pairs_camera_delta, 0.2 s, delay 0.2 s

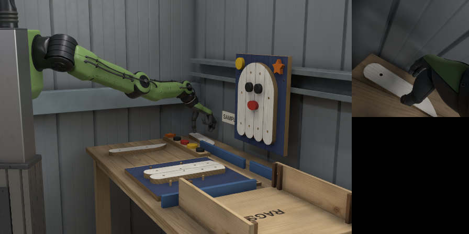R 124 58 1959, 1 98 19, 94 -7 34, 61, tips 15 9 124, 24 85 125, 7 85 125, -10 40 66. Base. Camera 486, 0 -98 -19

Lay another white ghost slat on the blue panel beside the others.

position x=+0 y=+18 z=+4 rotation rx=+0.1 ry=+0.0 rz=+0.0 grip=+1 thumb thumb_x=+0 thumb_y=+0 thumb_z=+0 index index_x=+0 index_y=+0 index_z=+0 middle middle_x=+0 middle_y=+0 middle_z=+0 ring ring_x=+0 ring_y=+0 ring_z=+0
